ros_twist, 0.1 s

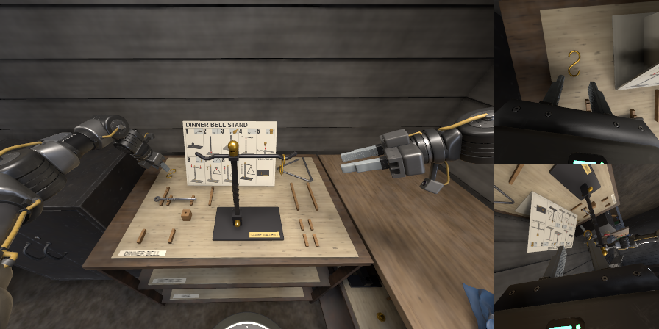R 443 -246 1132, 32 77 -55, -90 43 8, 42. L 707 399 874, 35 -11 -93, -32 -95 -1, 46. Base. Head 0 41. Camera 135 0 1396, 75 0 -66, 0 -100 0

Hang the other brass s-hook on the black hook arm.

right_twist: {linear: {x: 0.000, y: 0.000, z: 0.000}, angular: {x: 0.00, y: 0.00, z: 0.00}}
right_gripper: {position: 0.042}
left_twist: {linear: {x: 0.038, y: -0.005, z: -0.103}, angular: {x: -0.01, y: -0.01, z: 0.03}}
left_gripper: {position: 0.046}
cmd_vel: {linear: {x: 0.000, y: 0.000}, angular: {z: 0.00}}
head: {pan: 0.00, tilt: 0.00}
